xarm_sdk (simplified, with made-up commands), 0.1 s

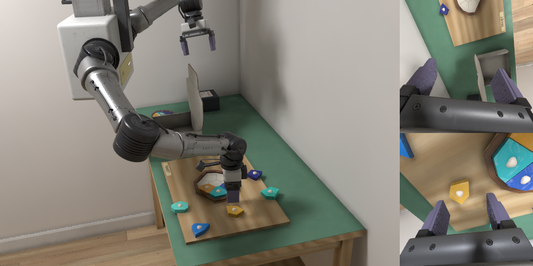R 467 -380 87, 0 0 -100, -4 100 0, 65. L 369 10 456, 13 -24 -96, -96 20 -18, 94. Base. Camera 437 -1509 877, -5 89 -45, 100 3 -5
right.set_servo_cartesian([467.2, -379.8, 86.7, 179.7, 0.0, -177.9])
right.set_gripper_position(588)
left.set_servo_cartesian([368.8, 10.2, 455.6, -169.3, -11.9, -104.0])
left.set_gripper_position(850)
base.move(0.0, 0.0, 0.0)

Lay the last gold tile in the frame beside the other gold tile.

right.set_servo_cartesian([477.2, -391.0, 83.7, 179.7, 0.0, -192.4])
left.set_servo_cartesian([368.8, 10.1, 455.4, -169.3, -11.9, -104.0])
base.move(-0.2, -0.1, 0.0)
